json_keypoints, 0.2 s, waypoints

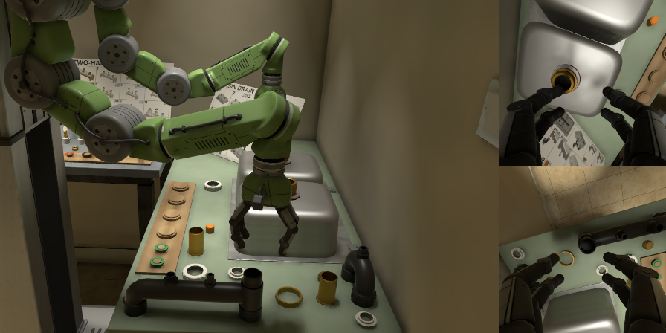R 485 -292 172, -1 0 -100, -97 24 1, 65, tips 18 -43 147, 18 39 147, -18 39 147, -18 -39 147. L 523 255 219, 0 0 -100, -96 -28 0, 57, tips 19 37 146, 18 -36 146, -18 -37 146, -18 37 146. Base. Camera 421 -1030 637, 4 92 -38, 100 -2 5
{"right": {"points": [485.6, -292.5, 291.9, 525.9, -302.7, 171.5, 443.1, -282.2, 172.3], "thumb": [18.4, -42.7, 146.7], "index": [18.4, 38.7, 146.8], "middle": [-18.4, 38.7, 146.8], "ring": [-18.4, -38.7, 146.8]}, "left": {"points": [522.8, 255.7, 339.4, 485.9, 244.3, 219.4, 560.0, 266.2, 219.4], "thumb": [18.9, 36.9, 146.3], "index": [18.4, -36.4, 146.0], "middle": [-18.4, -36.6, 146.0], "ring": [-18.4, 37.2, 146.1]}, "base": [0.0, 0.0, 0.000]}

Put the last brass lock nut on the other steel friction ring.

{"right": {"points": [537.3, -265.1, 258.3, 572.6, -255.8, 138.4, 502.6, -274.4, 138.2], "thumb": [18.4, -37.5, 146.6], "index": [18.4, 35.7, 146.6], "middle": [-18.4, 35.7, 146.6], "ring": [-18.4, -35.7, 146.6]}, "left": {"points": [522.8, 255.4, 339.5, 485.8, 243.9, 219.5, 560.0, 265.8, 219.5], "thumb": [18.9, 37.1, 146.3], "index": [18.4, -36.1, 146.0], "middle": [-18.4, -36.4, 146.1], "ring": [-18.4, 37.7, 146.2]}, "base": [-0.6, 0.0, 0.000]}
